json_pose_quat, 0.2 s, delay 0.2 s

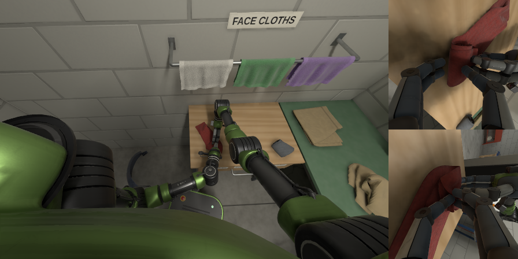R 488 -22 835, -85 -5 -52, -52 -3 85, 0, tips 0 -5 146, 12 7 147, -12 6 148. L 429 -28 831, 55 -1 -83, 83 -2 55, 31, tips 0 24 146, 12 -23 147, -12 -24 147. Base. Head 14 60. Camera 98 16 1637, 48 12 -87, 24 -97 0
{"right": {"position": [0.488, -0.022, 0.835], "rotation": [0.357, 0.633, -0.600, -0.336], "gripper": 0.000, "thumb": [0.000, -0.005, 0.146], "index": [0.012, 0.007, 0.147], "middle": [-0.012, 0.006, 0.148]}, "left": {"position": [0.429, -0.028, 0.831], "rotation": [0.206, 0.685, 0.668, 0.204], "gripper": 0.031, "thumb": [0.000, 0.024, 0.146], "index": [0.012, -0.023, 0.147], "middle": [-0.012, -0.024, 0.147]}, "base": [0.000, 0.000, 0.000], "head": [0.243, 1.046]}

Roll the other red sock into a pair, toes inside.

{"right": {"thumb": [0.000, 0.024, 0.127], "index": [0.012, -0.016, 0.135], "middle": [-0.012, -0.017, 0.134]}, "left": {"position": [0.433, -0.027, 0.828], "rotation": [0.203, 0.686, 0.670, 0.198]}}
